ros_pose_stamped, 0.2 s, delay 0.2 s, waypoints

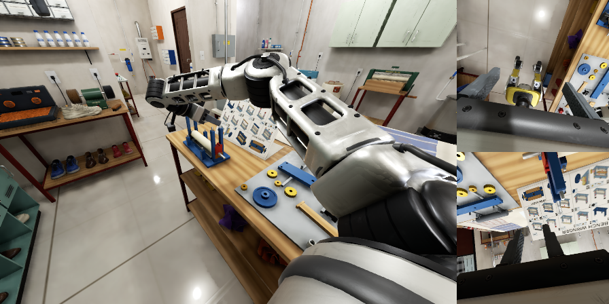R 553 -360 266, -4 -82 -58, 100 -5 0, 34. L 405 16 531, 0 0 -100, 0 -100 0, 110. Base. Head -40 34. Camera 109 -57 490, 63 -53 -57, -64 -77 0
right_pose: {position: {x: 0.5526, y: -0.3600, z: 0.2656}, orientation: {x: 0.645, y: 0.610, z: -0.333, w: 0.318}}
right_gripper: {position: 0.0339}
left_pose: {position: {x: 0.4048, y: 0.0155, z: 0.5307}, orientation: {x: 1.000, y: 0.000, z: 0.000, w: 0.001}}
left_gripper: {position: 0.1100}
base: {forward: 0.0000, left: 0.0000, turn_left: 0.000}
head: {pan: -0.698, tilt: 0.600}

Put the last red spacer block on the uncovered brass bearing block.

right_pose: {position: {x: 0.5516, y: -0.3600, z: 0.2663}, orientation: {x: 0.643, y: 0.610, z: -0.336, w: 0.318}}
left_pose: {position: {x: 0.4034, y: 0.0155, z: 0.5313}, orientation: {x: 1.000, y: 0.000, z: 0.001, w: 0.001}}
base: {forward: -0.1660, left: -0.0001, turn_left: 0.002}
head: {pan: -0.687, tilt: 0.600}
